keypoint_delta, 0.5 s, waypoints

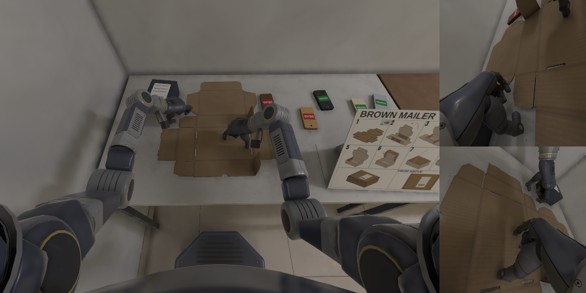R 65 667 420, 0 100 1, -91 -1 41, 57, tips 16 -3 124, 15 94 125, 6 43 75, -10 40 66, -22 39 60. L -175 671 547, -4 98 18, -81 7 -58, 28, tips 16 -17 107, 16 -76 108, 6 -44 74, -10 -41 66, -21 -39 60. Base. Head 0 59. Camera 683, 0 86 51, 100 0 0

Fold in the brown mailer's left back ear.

R502512498485499506513499494t496507501i500500500m500500500r500500500l500500500 L501503503496500496503499501t500500500i500500500m500500500r500500499l500500500 B500500500 E500500
